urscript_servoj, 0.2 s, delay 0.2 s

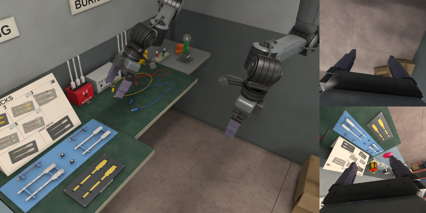R joints 17 12 -51 94 25 -74 29, 528 -50 1156, 56 -2 -83, 3 100 0, 94. L joints -27 -8 10 129 37 -100 68, 260 299 1143, 9 -13 -99, -89 -46 -2, 94. Torso joints 786. Base. Camera 778 721 1719, -38 -67 -63, -88 48 2
servoj([0.2899, 0.2095, -0.8834, 1.6464, 0.4344, -1.2900, 0.5056]) # right
rq_move(0) # right
servoj([-0.4699, -0.1431, 0.1726, 2.2538, 0.6495, -1.7378, 1.1832]) # left
rq_move(0) # left
set_torso([0.786])
set_base([0.000, 0.000, 0.0000])

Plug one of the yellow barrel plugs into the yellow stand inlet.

servoj([0.3792, 0.4547, -1.1217, 1.6644, 0.4232, -1.0243, -0.0131]) # right
servoj([-0.4707, -0.1422, 0.1718, 2.2543, 0.6493, -1.7378, 1.1846]) # left
set_base([0.000, 0.000, 0.0001])
